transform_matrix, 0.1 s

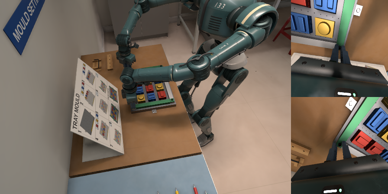R 530 -162 51, 0 0 -100, -51 86 0, 18. L 602 111 51, 0 0 -100, 29 96 0, 8. Base. Camera 750 720 832, -22 -61 -76, -91 41 -6
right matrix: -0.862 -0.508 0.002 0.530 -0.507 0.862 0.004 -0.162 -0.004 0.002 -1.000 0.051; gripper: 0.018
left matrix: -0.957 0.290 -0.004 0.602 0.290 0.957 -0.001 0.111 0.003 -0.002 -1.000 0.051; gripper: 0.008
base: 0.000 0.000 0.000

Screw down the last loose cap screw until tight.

right matrix: -0.855 -0.519 0.002 0.530 -0.519 0.855 0.003 -0.162 -0.004 0.001 -1.000 0.051
left matrix: -0.953 0.304 -0.004 0.602 0.304 0.953 -0.002 0.111 0.003 -0.003 -1.000 0.051; gripper: 0.000
